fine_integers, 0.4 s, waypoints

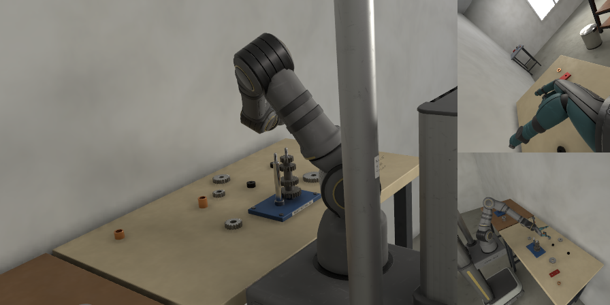R 488 -311 224, 87 -47 -10, -47 -80 -37, 60, tips 13 -11 103, 13 88 104, 5 37 63. Base. Camera -487 876 624, 66 -69 -31, -74 -66 -11
48764,-31140,22433,20580,-9704,20554,6005,1274,-1051,10325,1291,8753,10435,521,3676,6257,0,0,0

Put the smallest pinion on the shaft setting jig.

47553,-27737,23929,21326,-8291,17526,6008,1258,-1031,10331,1323,8900,10424,532,3658,6306,1,7,-1
